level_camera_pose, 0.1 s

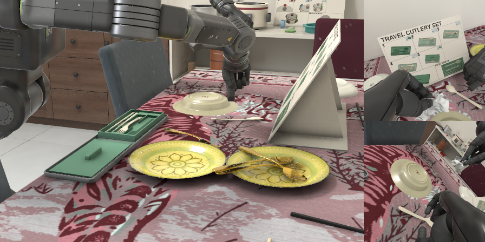R 130 372 1284, 4 100 0, 6 0 100, 16, tips 16 24 107, 17 66 107, 6 44 74, -10 40 66, -22 39 59. L 166 259 1481, -14 90 -41, -94 0 33, 0, tips 19 -41 125, 25 -52 126, 6 -43 124, -11 -43 56, -22 -42 51. Base. Camera 1197, 0 32 95, 100 1 0
R533593571504600500506500600016t500500500i500500500m500500500r500500500l500500500 L542565620486590459406500533000t500500500i500500500m500500500r500500500l500500500 B500500500

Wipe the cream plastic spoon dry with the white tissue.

R536598575507600500500500600012t501503500i500499501r500499500 Lt497489497i497509497m500501500r501499500
